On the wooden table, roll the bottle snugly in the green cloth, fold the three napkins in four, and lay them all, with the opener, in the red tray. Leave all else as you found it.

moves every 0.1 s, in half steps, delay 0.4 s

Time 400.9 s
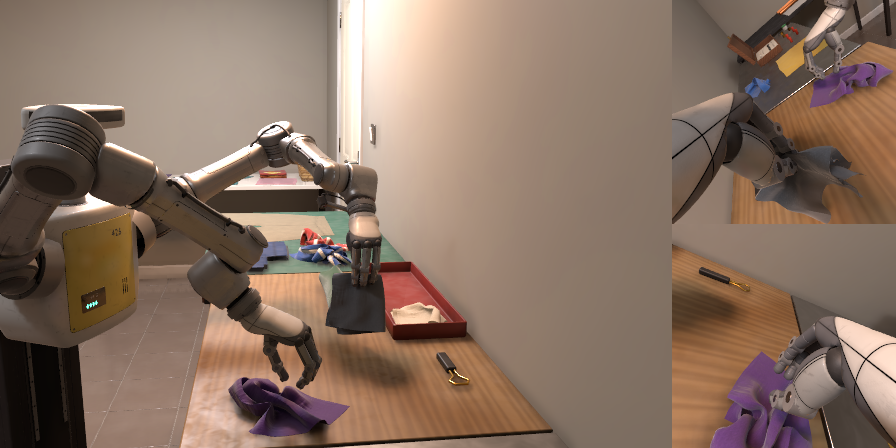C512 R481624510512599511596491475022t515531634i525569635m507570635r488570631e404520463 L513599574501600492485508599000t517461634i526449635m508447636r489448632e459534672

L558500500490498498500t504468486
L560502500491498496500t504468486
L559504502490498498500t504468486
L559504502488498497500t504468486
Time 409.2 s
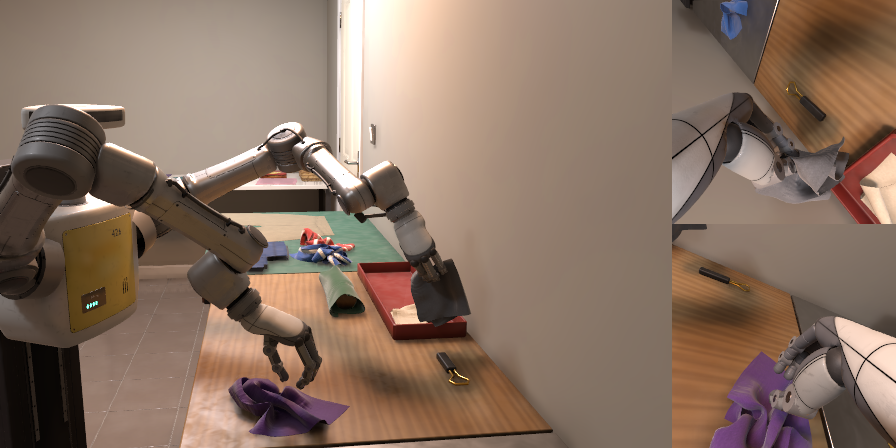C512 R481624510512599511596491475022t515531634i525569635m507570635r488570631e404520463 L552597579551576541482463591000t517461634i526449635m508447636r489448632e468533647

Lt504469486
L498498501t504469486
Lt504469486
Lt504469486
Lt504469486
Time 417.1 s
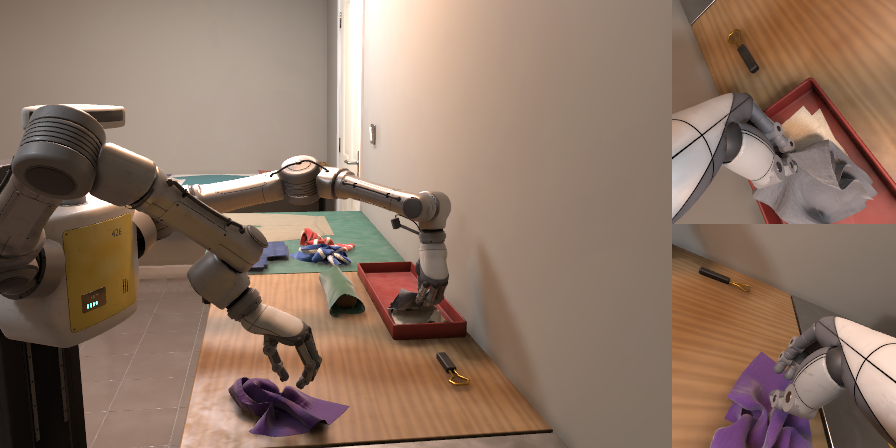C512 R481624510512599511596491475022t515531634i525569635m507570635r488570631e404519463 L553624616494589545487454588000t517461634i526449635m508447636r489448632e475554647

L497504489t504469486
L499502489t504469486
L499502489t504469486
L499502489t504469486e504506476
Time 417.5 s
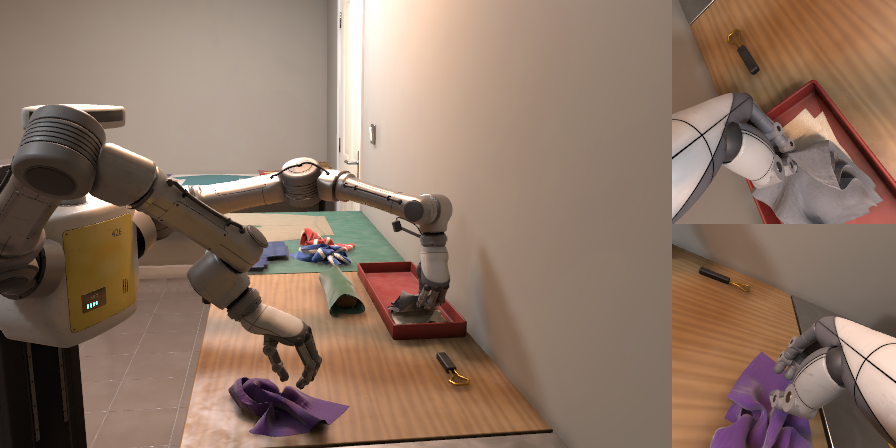C512 R481624510512599511596491475022t515531634i525569635m507570635r488570631e404519463 L553626614494589545487454588000t517461634i526449635m508447636r489448632e476555645

L499504489t504469486
L498502491t504469486
L496504491t504469486
L498504491t504469486
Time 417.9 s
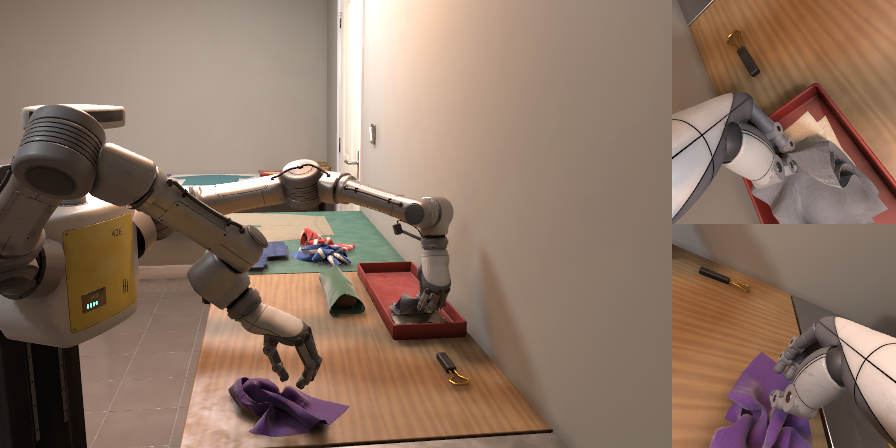C512 R481624510512599511596491475022t515531634i525569635m507570635r488570631e404519463 L553627612494589545488454588000t517461634i526449635m508447636r489448632e476556643

L499504489t504469486
L498504491t504469486
L498502491t504469486
L497500495t504469486
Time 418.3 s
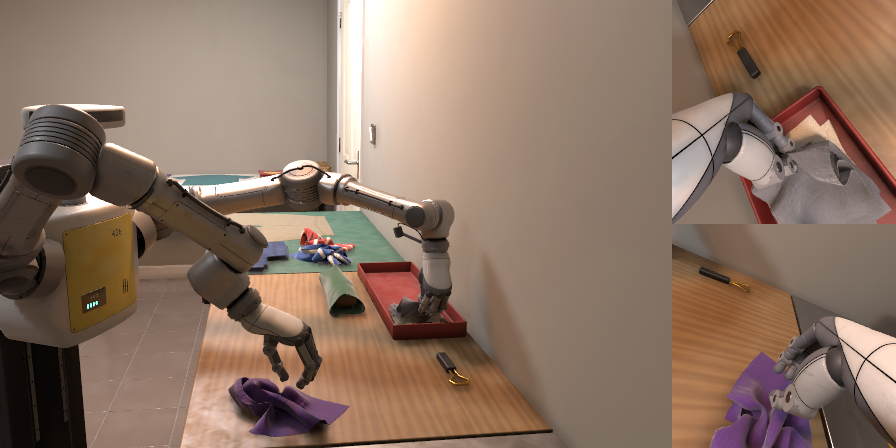C512 R481624510512599511596491475022t515531634i525569635m507570635r488570631e404519463 L554628610494589545487454588000t517461634i526449635m508447636r489448632e477556641

Lt504469486
Lt504469486
L496498499t504469486
Lt504469486
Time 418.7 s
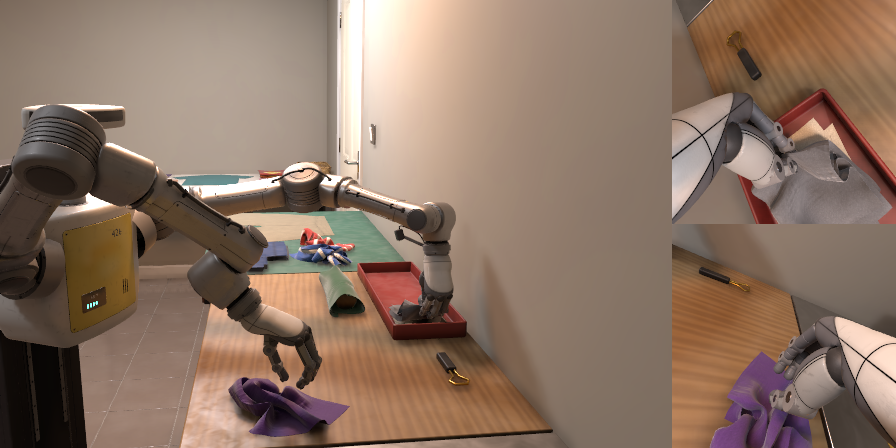C512 R481624510512599511596491475022t515531634i525569635m507570635r488570631e404519463 L554629608494589545487454588000t517461634i526449635m508447636r489448632e477558639

Lt504469486
Lt504469486
L494498499t504469486
Lt504469486
Lt504469486
Lt504469486
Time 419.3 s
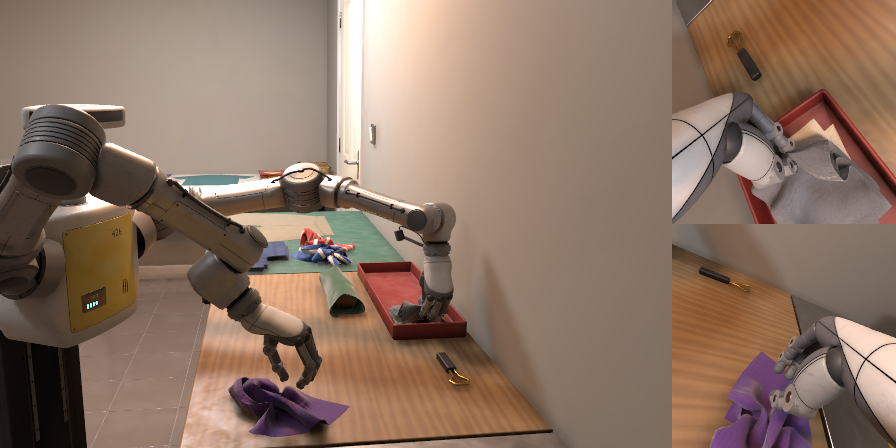C512 R481624510512599511596491475022t515531634i525569635m507570635r488570631e404519463 L554630608494589545487454588000t517461634i526449635m508447636r489448632e477558639

Lt504469486
Lt503471487i494515493m497509495r500499500
Lt502483493i497504497m498501497r500494500
Lt500498499i499491501m499490500r500490500
L498498501t499506500i500489500m500489500r500485501
Lt498509502i499487500m500487501r500492500
L498496500t499507501i499491500m500493500r500495500
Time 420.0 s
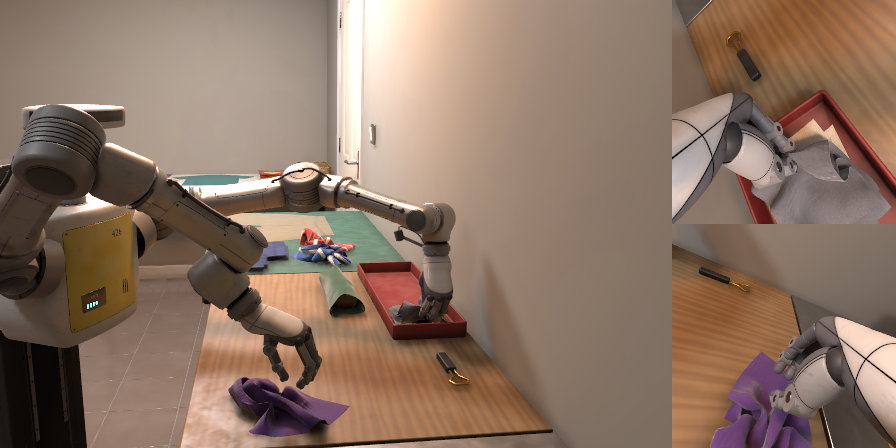C512 R481624510512599511596491475022t515531634i525569635m507570635r488570631e404519463 L554630608494589545487454588000t517461634i526448635m507447636r489448632e477558639

L496494499498500500500i499496500m500497500
L497492497
L497490497498500500500i500501500
L497490495496500501500
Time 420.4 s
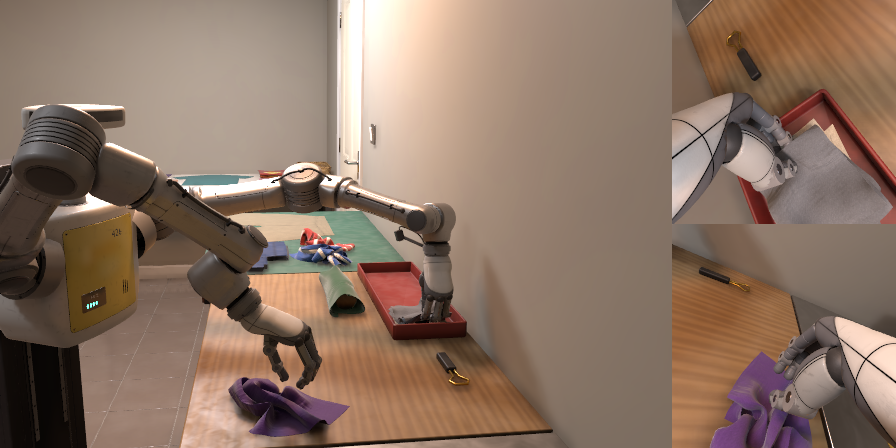C512 R481624510512599511596491475022t515531634i525569635m507570635r488570631e404519463 L554630608494589545487454588011t516464634i525437635m506436635r489434632e477558639

L498488493494500500500
L497486489494500499500
L497484487492500498500
L496484484490500498500
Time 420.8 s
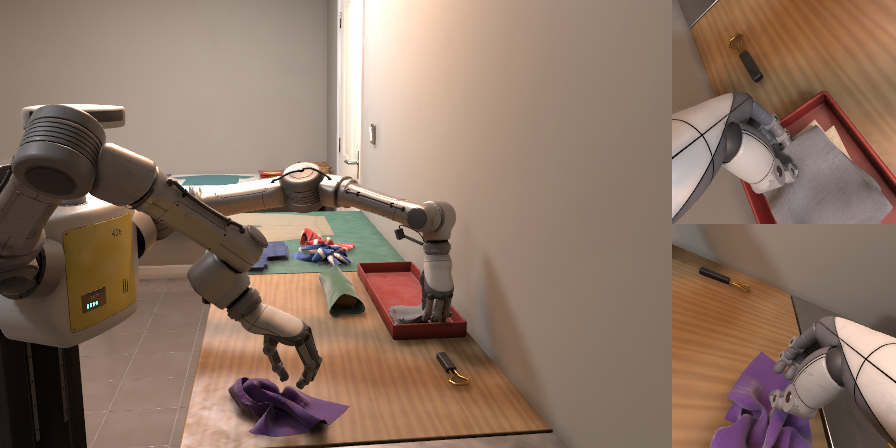C512 R481624510512599511596491475022t515531634i525569635m507570635r488570631e404519463 L554629607494590544487455589017t516466634i524433635m506433635r489433632e477558639

L496482484488498497500
L496476484486498497500
L491472485486498499500
L487468484484496498500e494486515
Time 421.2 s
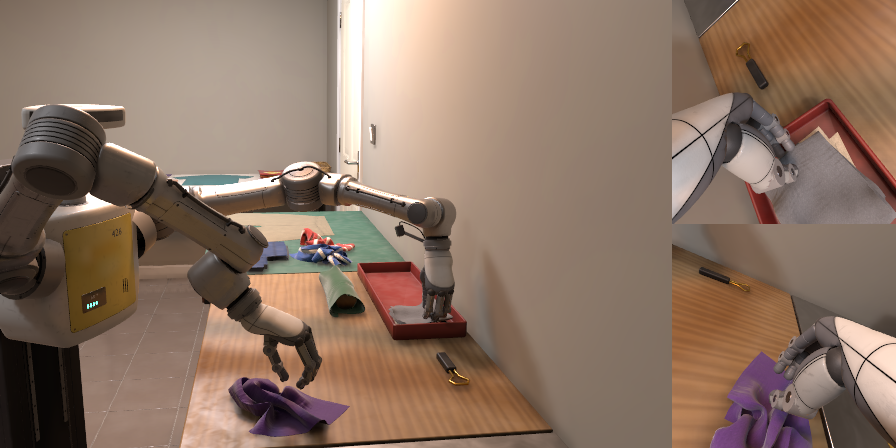C512 R481624510512599511596491475022t515531634i525569635m507570635r488570631e404519463 L554626605494592540487460591017t516466634i524433635m506433635r489433632e477557639

L484464488484494496500
L482464491484492496500
L479466495484492498500
L474468498486492499500
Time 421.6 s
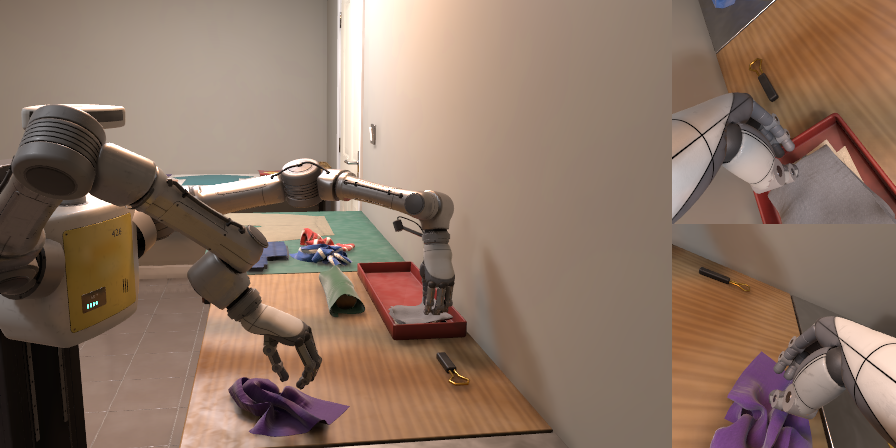C512 R481624510512599511596491475022t515531634i525569635m507570635r488570631e404519463 L554622601495595531486469594017t516466634i524433635m506433635r489433632e476555643

L469470499488490497500
L467470502488488497500
L465472501490490498500e476476539
L465478501492492498500e480478532
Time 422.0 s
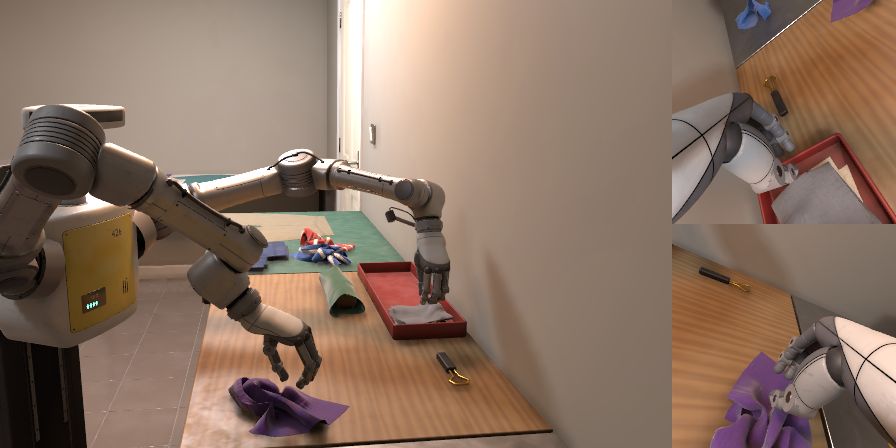C512 R481623510512599511596491475022t515531634i525569635m507570635r488570631e404519463 L551615599496598519480481596017t516466634i524433635m506433635r489433632e473549652

L469480500494492499500e483484527
L475486502494492499500e486490521
L483490502
L489494501
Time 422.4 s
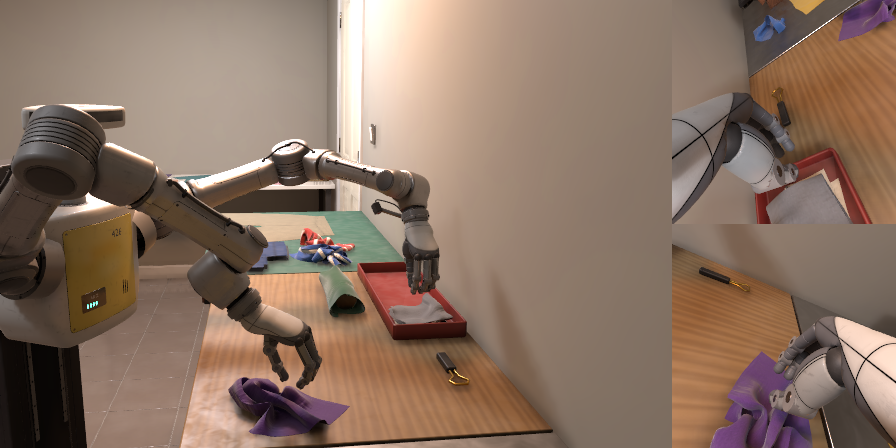C512 R481624510512599511596491475022t515531634i525569635m507570635r488570631e404520463 L544609598497599510472489595017t516466634i524433635m506433635r489433632e467544663

hold
hold
hold
hold
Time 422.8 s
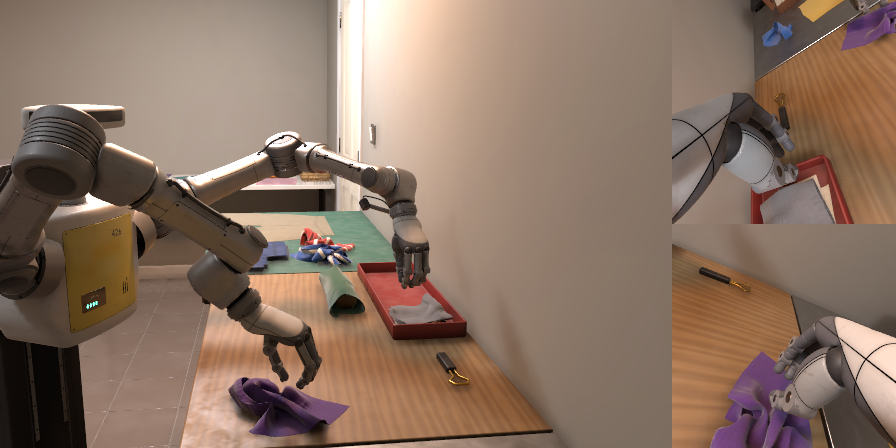C512 R481624510512599511596491475022t515531634i525569635m507570635r488570631e404520463 L539606599498600506467493594017t516466634i524433635m506433635r489433632e463540669

L498496500
L500496500
hold
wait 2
R497492497502502499500t499496500i500504500m500504500r500504500 L484498488496502499500t499504500i500496500m500496500r500496500
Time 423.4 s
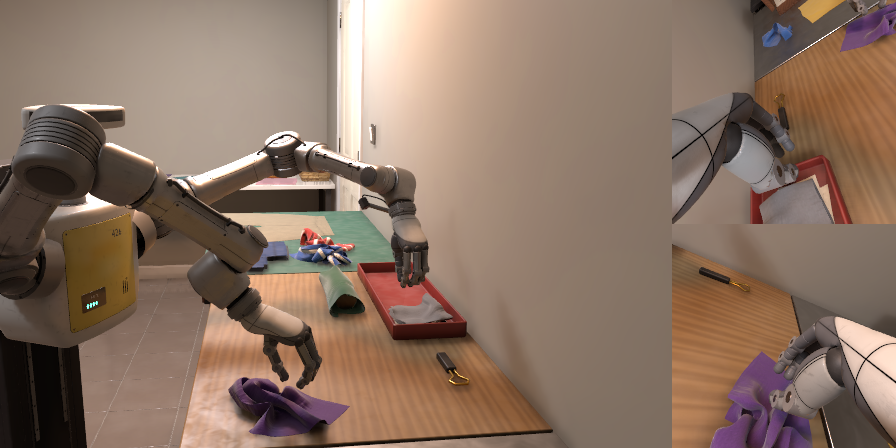C512 R481624510512599511596491475022t515531634i525569635m507570635r488570631e404520463 L539606599497600506467493594017t516466634i524433635m506433635r489433632e463540669

R495484495506504500500t499494500i500507500m500506500r500506500 L470500478492504498500
R493478494509506498500 L458500469489504495500
R492476492509506498500i500503500 L451500463485506494500
R492472490511508499500 L445502457483508496500e489502520
R492470490515510498500 L442506452481508495500e492502516
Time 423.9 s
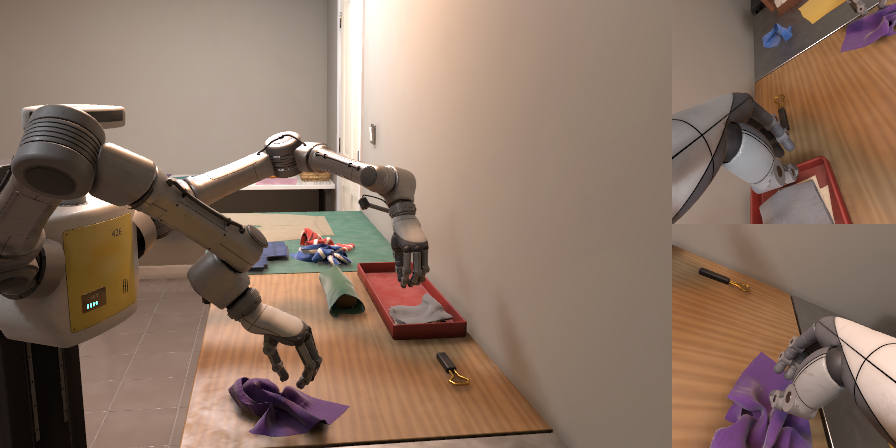C512 R481623510513599511596491475024t515531634i525570635m507571635r488571631e403519463 L538606598498600505468494595019t516467634i525432635m506432635r489432632e463540670

R491468487517512496500 L439510446481508495500e495506513
R489466487518512494500 L436510443479510495500e497510512
R488466489518512494500 L436510441479510495500
R490466489520512495500 L440512442479510495500
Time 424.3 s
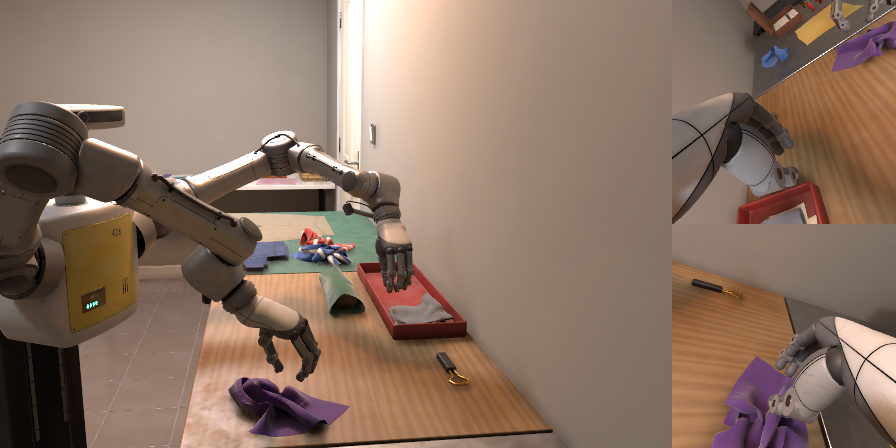C512 R480618509514597518595492469034t514526634i525576635m507575635r488576631e398518459 L528607590501600495472505596025t515470634i525429635m506429635r489429632e460540675

R490468489520514495500 L442516442479510495500
R488468489520514495500 L445516439478510497500
R486466488523514491500 L446518437480512497500e519518482
R484466488525516490500 L447522433480512497500
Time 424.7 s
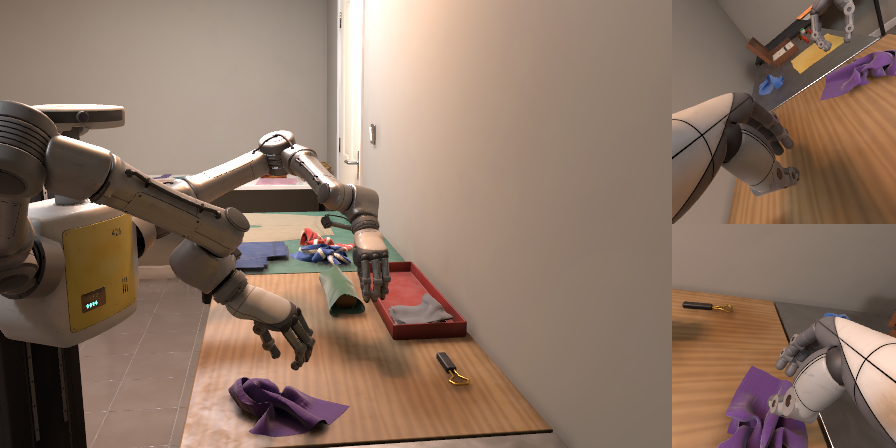C512 R478611506520594529591493460034t514526634i525576635m507575635r488576631e390518454 L515609577504598480479521596025t515470634i525429635m506429635r489429632e458540678

R484468488526518488500 L449522432478512497500
R484468490526520486500 L449526432478512499500
R485468492524520485500e470516478 L454528435480512499500
R487472495522518485500e476516482 L460528438482510500500
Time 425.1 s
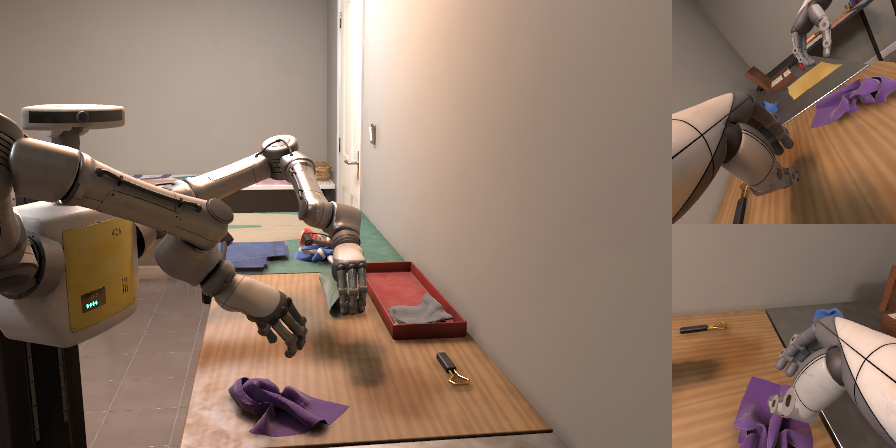C512 R476603505529587541586495449034t514526634i525576635m507575635r488576631e382520447 L503613563505593464488536593025t515470634i525429635m506429635r489429632e460543676

R488476497520516484500e482520483 L464528446482508500500
R490480498520514486500e487520484 L469528449485508500500
R492486498517514488500 L476526457488506499500
R496490501513512489500 L480526464490504500500
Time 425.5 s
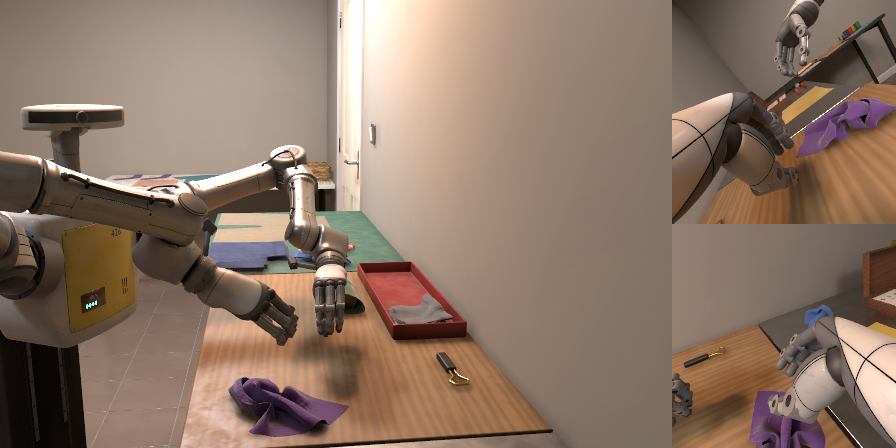C512 R474596502544574551577498437034t514526634i525576635m507575635r488576631e373524441 L493618548502587450497550587025t515470634i525429635m506429635r489429632e467551670

R496492501511510490500 L485524469492504500500
R496492501509510490500 L486524472494504500500
R497494503508508492500 L487522476494502499500
R497496503506508493500 L492518482496500499500
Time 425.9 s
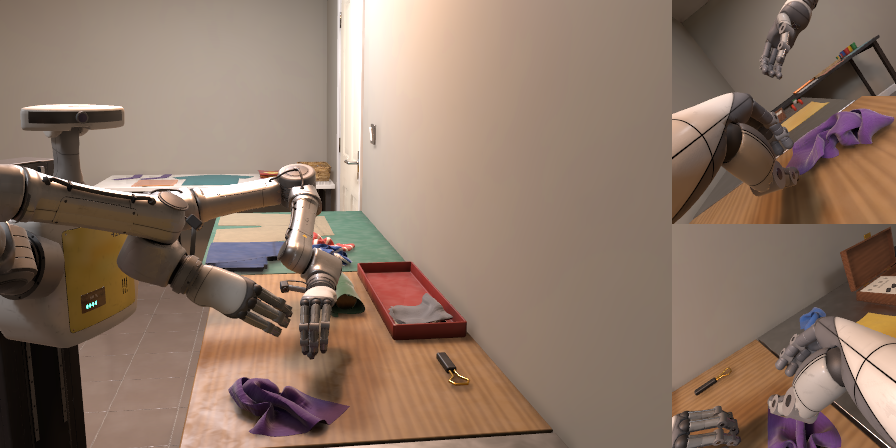C512 R473591502557561555569500428034t514526634i525576635m507576635r488576631e369528438 L486624536499581441501559581025t515470634i525429635m506429635r489429632e472562664

R498496501504506493500 L493516486496500501500
R498498501504504493500 L494514490
L498512493
R497498503501502496500 L497508495
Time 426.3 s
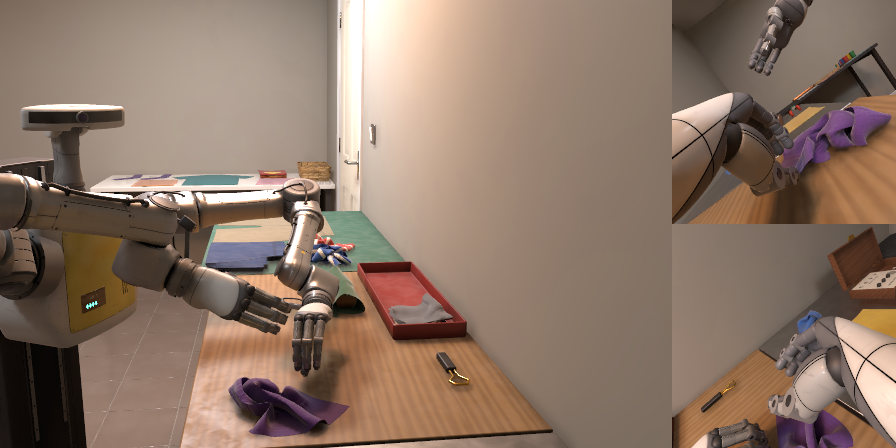C512 R473589502565552555564501423034t514526634i525576635m507576635r488576631e370530437 L483630530498578437504563578025t515470634i525429635m506429635r489429632e474571660

R498498501500502498500
hold
R498498501 L498498501
hold
